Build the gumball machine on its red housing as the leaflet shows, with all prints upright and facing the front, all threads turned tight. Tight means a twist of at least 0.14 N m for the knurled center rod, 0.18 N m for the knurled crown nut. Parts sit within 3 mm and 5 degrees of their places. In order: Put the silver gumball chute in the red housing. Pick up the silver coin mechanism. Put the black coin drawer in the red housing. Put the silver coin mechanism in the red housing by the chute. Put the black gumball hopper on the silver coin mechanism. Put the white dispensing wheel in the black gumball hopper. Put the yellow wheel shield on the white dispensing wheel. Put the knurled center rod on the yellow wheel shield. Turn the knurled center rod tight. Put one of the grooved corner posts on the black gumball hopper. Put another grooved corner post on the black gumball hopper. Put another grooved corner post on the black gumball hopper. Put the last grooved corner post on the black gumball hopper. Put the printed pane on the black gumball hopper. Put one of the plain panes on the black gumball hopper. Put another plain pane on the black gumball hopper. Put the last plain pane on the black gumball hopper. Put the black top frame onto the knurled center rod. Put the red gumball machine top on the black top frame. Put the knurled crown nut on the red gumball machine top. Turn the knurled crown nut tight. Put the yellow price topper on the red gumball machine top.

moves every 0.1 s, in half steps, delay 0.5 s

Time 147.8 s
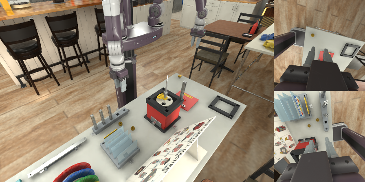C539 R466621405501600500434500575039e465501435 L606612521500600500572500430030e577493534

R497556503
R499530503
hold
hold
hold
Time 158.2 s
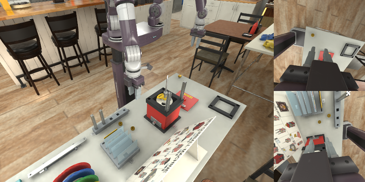C539 R484622391501600500433500575039e476507429 L607612521500600500572500430030e577493534

R392544513
R412546511
R445546508
R472542506
R491526503
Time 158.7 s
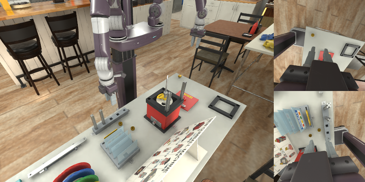C539 R452634394501600501433500575039e456515425 L606612521500600500572500430030e577493534

hold
R499500503498500501500
hold
hold
hold
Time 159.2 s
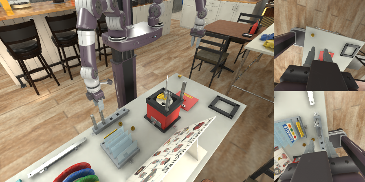C539 R439644395501600501433500575039e447523423 L606612521500600500572500430030e577493534

hold
R501498502
hold
R503498501
hold
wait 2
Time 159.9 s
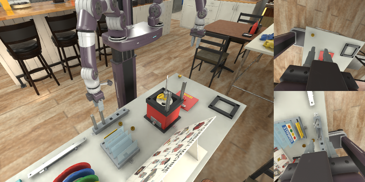C539 R439645395500600500433500575039e447524423 L606612521500600500572500430030e577493534

R501514504
R501530504499502498500
R501536502
R498534501
R499530503
R499526503
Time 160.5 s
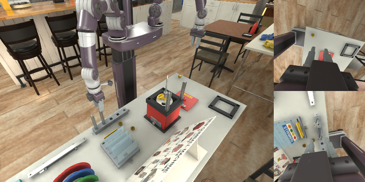C539 R440646395500600500433500575039e447525422 L606612521500600500572500430030e577493534

R501514502
hold
hold
R499498503500500500461
hold
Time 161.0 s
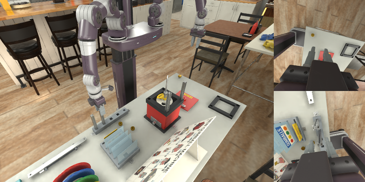C539 R440655395501600500434501575039e446533420 L606612521500600500572500430030e577493534

hold
hold
hold
hold
R501470502
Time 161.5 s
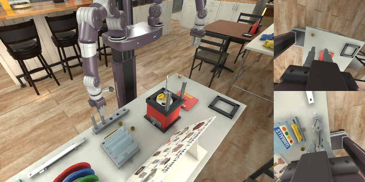C539 R440656395501600500434501575016e446534420 L606612521500600500572500430030e577493534

R507440506
R533422515
R565418527500500500500
R591424539501500502500
R604432545
R609436547
R609436547
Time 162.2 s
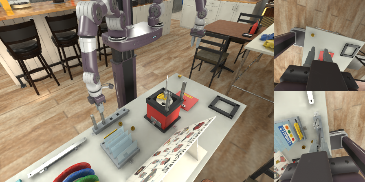C539 R441648395500600500434501575016e447529421 L606612520500600500572500430030e577493534

R611436546
R612436548
R609438547
R611438546
R611438546
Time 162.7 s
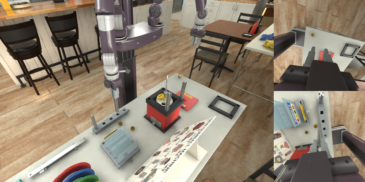C539 R465630405499600499434500575015e464510429 L607612521500600500572500430030e577493534

R611436546501498497500
R609436547
R611436546
R611438546
R606442544
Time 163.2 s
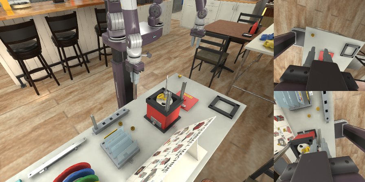C539 R497613417499600499434500575015e484494448 L607612521500600500572500430030e577493534

R593464538
R576494532
R546526519
R521546509
R506552504
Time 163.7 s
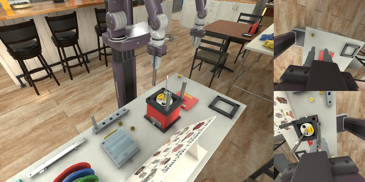C539 R526597429499600499433500575015e493487461 L607612521500600500572500430030e577493534

R501548502
R498530501
hold
hold
R496498501
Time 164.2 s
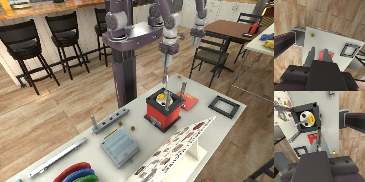C539 R537602433500600500434500575015e501491461 L607612521500600500572500430030e577493534

hold
hold
hold
hold
hold
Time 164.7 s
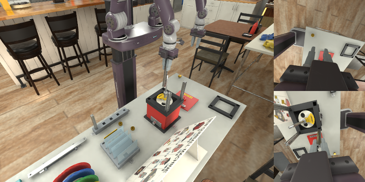C539 R537608433500600500434500575015e504495459 L607612521500600500572500430030e577493534

R494498500
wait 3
R498510501
R496522501501502497500
R496526501
R498522501501502497500
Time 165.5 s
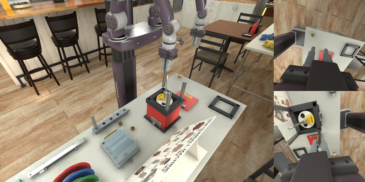C539 R537608433500600500434500575015e504495459 L607612521500600500572500430030e577493534

R498518501
R499514503
R496508501
hold
hold
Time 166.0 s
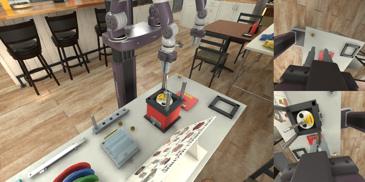C539 R536612433501600500434500575015e505497458 L607612521500600500572500430030e577493534

R498498501
hold
R498506501
R498512501
R498516501
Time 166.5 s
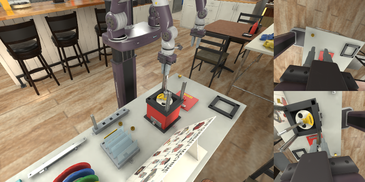C539 R537615433502600501435500576015e506499456 L607612521500600500572500430030e577493534

R498514501
R496508501
R496504501
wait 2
R498502501
R496500501500500500521
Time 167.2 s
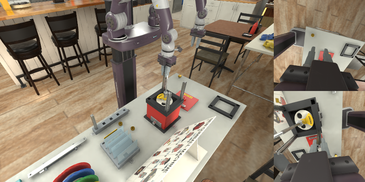C539 R537618433501600501435500576015e508501455 L607612521500600500572500430030e577493534

hold
hold
R498498501
R498494501
R498474501
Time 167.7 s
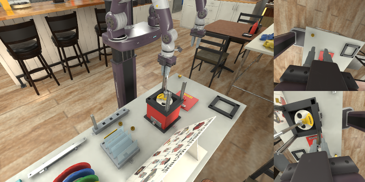C539 R537618433501600501435500576018e508501455 L607612521500600500572500430030e577493534

R493452498
R473438491498500501500
R447444479
R418478464499500503500
R398514455
